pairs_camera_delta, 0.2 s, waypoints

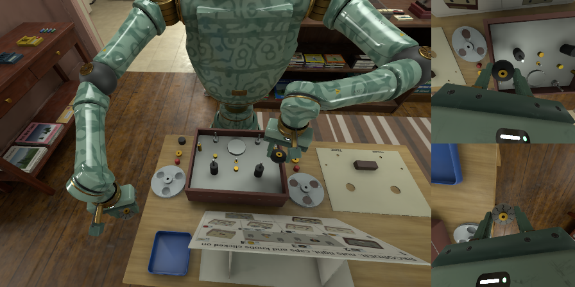R -274 210 612, 2 60 80, -97 22 -14, 47. L 188 35 591, 2 61 80, -93 -29 24, 45. Base. Camera 671, -3 -60 -80

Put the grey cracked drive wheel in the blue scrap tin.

R: position x=+2 y=+0 z=-1 rotation rx=+0.0 ry=-0.1 rz=+0.1 grip=-16 | L: position x=+1 y=+1 z=+0 rotation rx=+0.0 ry=+0.0 rz=+0.0 grip=-14 | base forward=+6 left=-17 turn_left=+6.5
